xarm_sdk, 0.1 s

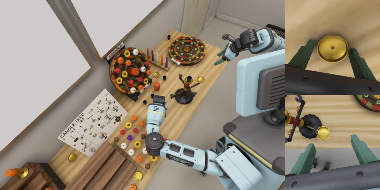R 526 -159 346, 36 22 -91, 50 -87 -1, 70. L 544 281 17, 0 0 -100, 43 90 0, 69. Base. Camera 200 515 1113, 44 -16 -88, -53 -84 -11
right.set_servo_cartesian([525.6, -159.0, 345.5, -179.5, -24.9, 29.8])
right.set_gripper_position(539)
left.set_servo_cartesian([543.9, 281.2, 17.1, 179.9, 0.0, 154.8])
left.set_gripper_position(534)
base.move(0.0, 0.0, 0.0)

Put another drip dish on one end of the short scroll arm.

right.set_servo_cartesian([525.4, -158.9, 345.6, -179.5, -24.9, 29.8])
left.set_servo_cartesian([543.6, 281.3, 13.1, 179.8, 0.0, 154.8])
base.move(-0.1, 0.0, 0.0)
